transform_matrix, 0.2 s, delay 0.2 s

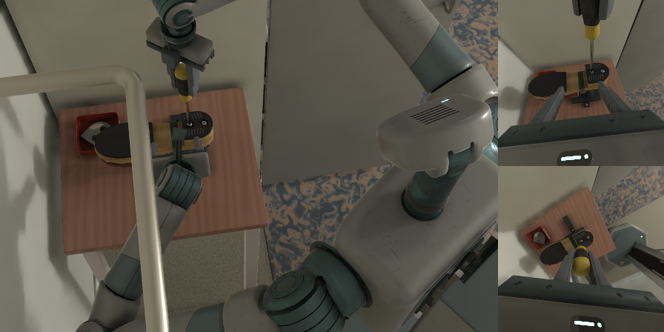R 614 40 346, 0 0 -100, -95 -31 0, 31. L 576 111 218, 61 -41 -68, -56 -83 0, 84. Base. Camera -95 530 1586, 34 -33 -88, -68 -73 1
right matrix: 0.311 -0.950 0.003 0.614 -0.950 -0.311 0.004 0.040 -0.003 -0.004 -1.000 0.346; gripper: 0.031
left matrix: 0.558 -0.562 0.610 0.576 -0.382 -0.827 -0.413 0.111 0.737 -0.002 -0.676 0.218; gripper: 0.084
base: 0.000 0.000 0.000

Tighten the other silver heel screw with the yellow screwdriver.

right matrix: 0.601 -0.799 0.002 0.613 -0.799 -0.601 0.011 0.040 -0.007 -0.008 -1.000 0.350; gripper: 0.000
left matrix: 0.559 -0.562 0.610 0.576 -0.381 -0.827 -0.413 0.111 0.736 -0.002 -0.676 0.218
